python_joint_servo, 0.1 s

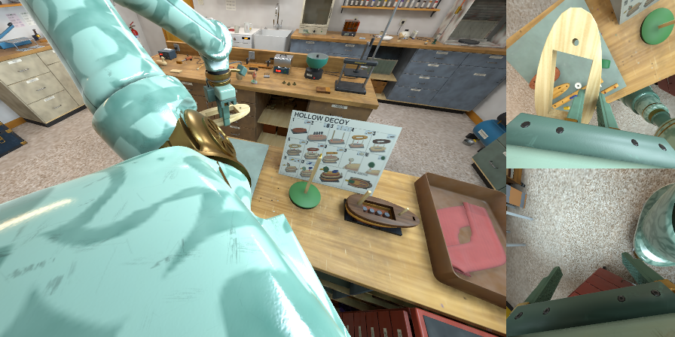R joints -39 0 8 104 19 -101 36, 15 -340 735, -37 -26 -89, 9 94 -31, 110. L joints 33 141 -66 119 140 -64 4, 148 575 1167, 0 0 -100, 16 -99 0, 22. Torso joints 447. Base. Head 69 48. Camera 60 74 1483, 24 62 -75, 93 -36 0
right.servo_j([-0.676, -0.003, 0.144, 1.823, 0.326, -1.758, 0.635])
right.gripper.move(0.110)
left.servo_j([0.578, 2.465, -1.148, 2.085, 2.449, -1.118, 0.072])
left.gripper.move(0.022)
torso.move(0.447)
base.move(0.000, 0.000, 0.000)
head.move(1.207, 0.845)

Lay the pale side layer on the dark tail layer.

right.servo_j([-0.675, -0.002, 0.145, 1.821, 0.327, -1.758, 0.634])
left.servo_j([0.575, 2.467, -1.144, 2.087, 2.449, -1.117, 0.076])
left.gripper.move(0.000)
base.move(0.005, -0.004, -0.043)
